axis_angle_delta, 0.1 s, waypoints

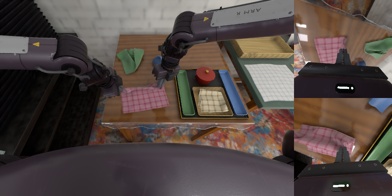R 470 -67 779, -4 17 -98, 42 -89 -17, 2. L 437 127 786, 33 -20 -92, 94 20 29, 2. Base. Head 0 60. Camera 122 0 1249, 50 0 -87, 0 -100 0

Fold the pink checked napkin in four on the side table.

right position: -1.8 -0.3 -1.2; rotation: 0.03 -1.00 -0.08 1.1; gripper: 0.4
left position: -2.4 -0.4 -1.5; rotation: 0.20 -0.97 0.13 2.8; gripper: 0.3
base: 0.0 0.1 0.0
head: 0.6 -0.1
